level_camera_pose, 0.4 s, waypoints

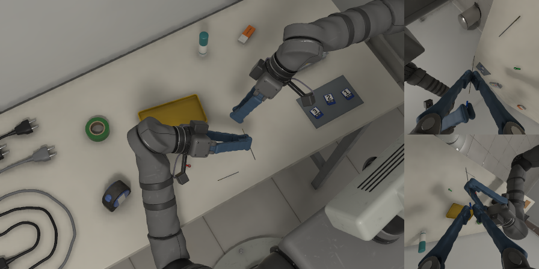R 135 1209 560, -45 86 -25, -33 -42 -84, 6. L 155 1272 513, 91 40 14, -38 64 67, 0. Camera 1388, 4 92 39, 100 -4 0
R534802390455586475467458416006 L539818378591540514462564567000

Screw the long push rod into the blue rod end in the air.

R534802390455586475467458416000 L540816380591537518461563567000
